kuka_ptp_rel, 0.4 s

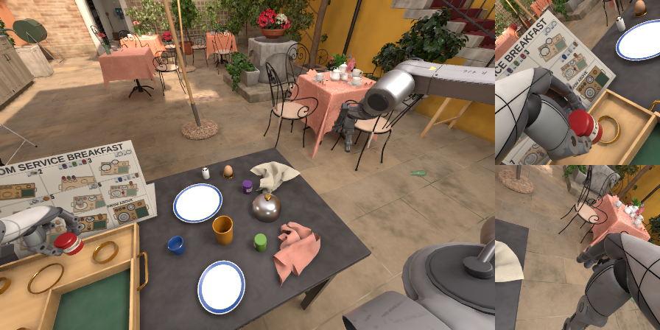R joints 56 104 -60 101 -102 54 -133, 559 -539 1084, 1 1 -100, 91 -42 0, 104, tips 9 -10 133, 25 112 135, 7 113 135, -11 113 131. L joints 19 82 -30 138 51 -60 47, 516 326 998, 0 -1 -100, -95 32 0, 34, tips 14 -24 134, 26 -74 136, 6 -74 136, -11 -46 60. Torso joints 757. Base. Head -20 41. Camera 133 -29 1464, 70 -26 -66, -34 -94 0

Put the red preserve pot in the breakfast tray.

L: PTP_REL {A1 -10.55, A2 8.73, A3 6.50, A4 -7.21, A5 3.77, A6 11.23, A7 -1.17}
L: GRIP(19.7)
L: SET_thumb({thumb_x -1.0, thumb_y 0.0, thumb_z 0.0})
